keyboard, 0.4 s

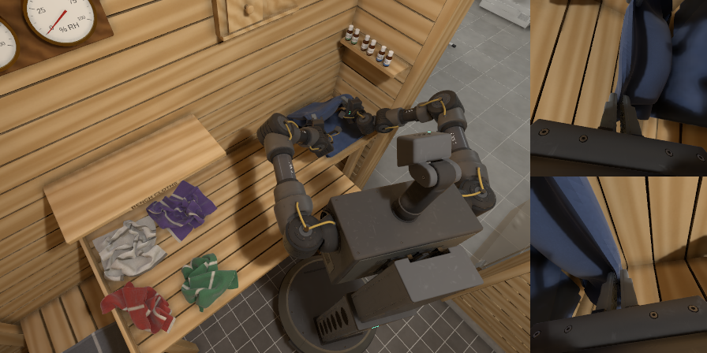R 402 1029 1094, -30 22 93, -6 -97 21, 8. L 246 1030 976, -7 21 98, 11 97 -20, 7. Base. Camera 1189, 2 85 53, 100 -2 0

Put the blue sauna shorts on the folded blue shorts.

R> d18 f19 s20 k3 q1 l1 x1 L> d16 f19 s20 k3 l2
